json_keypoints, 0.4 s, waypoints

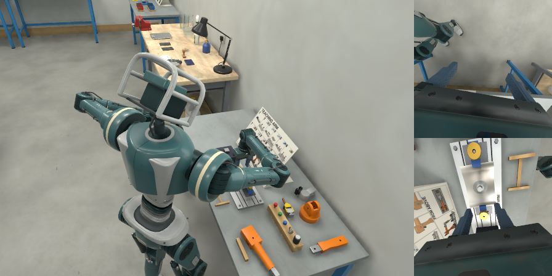R 494 -131 915, 0 0 -100, -85 52 0, 50. L 300 344 930, 0 0 -100, 71 70 0, 110. Base. Camera -530 -558 1956, 66 43 -62, 57 -82 5
{"right": {"points": [494.3, -130.8, 1035.5, 523.8, -149.3, 915.5, 464.4, -112.7, 915.5]}, "left": {"points": [299.7, 343.8, 1050.3, 346.4, 389.3, 930.4, 254.1, 297.8, 930.2]}, "base": [0.0, 0.0, 0.000]}

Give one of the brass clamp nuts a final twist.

{"right": {"points": [504.9, -115.6, 1033.5, 539.7, -116.4, 913.4, 469.9, -115.5, 913.5]}, "left": {"points": [299.7, 343.9, 1050.3, 346.4, 389.4, 930.4, 254.1, 297.8, 930.2]}}
